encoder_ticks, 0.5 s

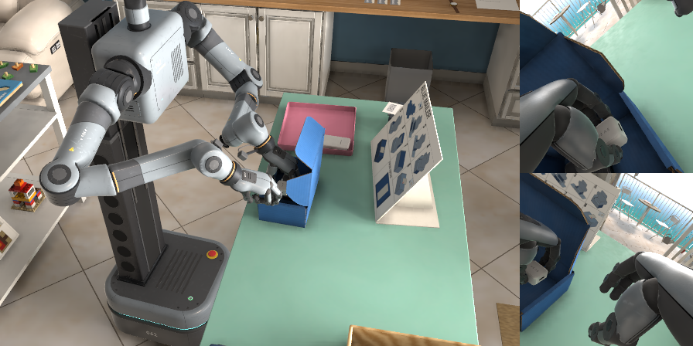R joints -9 72 -8 136 51 -49 39, 482 -246 972, 4 22 -97, 97 22 10, 44, tips 16 17 124, 26 77 125, 6 77 124, -13 40 67. L joints 41 15 -68 101 6 -90 80, 504 -92 888, 0 -2 -100, -100 -2 0, 30, tips 17 -22 123, 25 -69 125, 6 -68 124, -14 -43 56. Torso joints 691. Base. Camera 822 -1305 1985, -24 73 -64, 96 29 -2
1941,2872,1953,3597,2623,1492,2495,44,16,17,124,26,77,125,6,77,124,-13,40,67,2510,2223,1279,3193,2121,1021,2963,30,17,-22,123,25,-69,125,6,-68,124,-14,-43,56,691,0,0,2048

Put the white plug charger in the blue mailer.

1941,2870,1950,3596,2620,1494,2494,44,17,17,124,27,76,125,6,77,125,-13,41,66,2479,2217,1230,3091,2082,1131,2999,15,21,-52,113,25,-52,120,6,-54,119,-13,-43,56,693,0,0,2048
